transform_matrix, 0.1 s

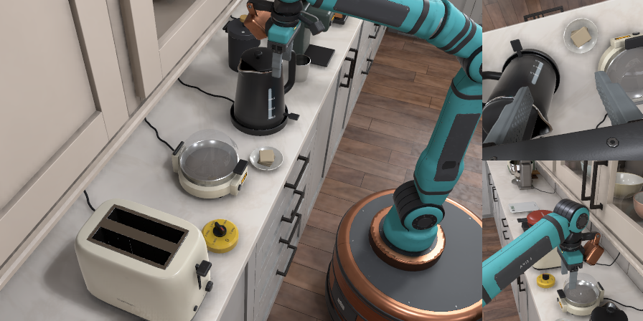R 504 208 304, 1 0 -100, 0 100 0, 69. Camera 183 1254 1059, 27 -65 -71, -92 -38 0
matrix: -1.000 0.000 0.013 0.504 0.000 1.000 0.003 0.208 -0.013 0.003 -1.000 0.304; gripper: 0.069

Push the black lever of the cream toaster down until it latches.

matrix: -0.996 0.007 0.092 0.497 0.011 0.999 0.036 0.259 -0.092 0.036 -0.995 0.296; gripper: 0.029
